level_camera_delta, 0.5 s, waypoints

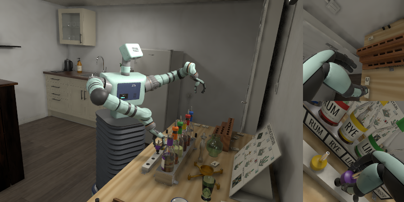R 77 553 1066, 1 100 0, 90 0 -44, 25, tips 12 19 104, 19 57 106, 3 57 105. L 382 287 1467, 0 100 0, -97 0 -23, 44, tips 13 -11 105, 18 -68 105, 3 -68 106. Base. Camera 1448, 2 25 97, 100 -6 0

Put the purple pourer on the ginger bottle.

R484407442500519501485t504530489i498480493m501491497 L500500500500500500501t500500500i500500500m500500500 B500500500
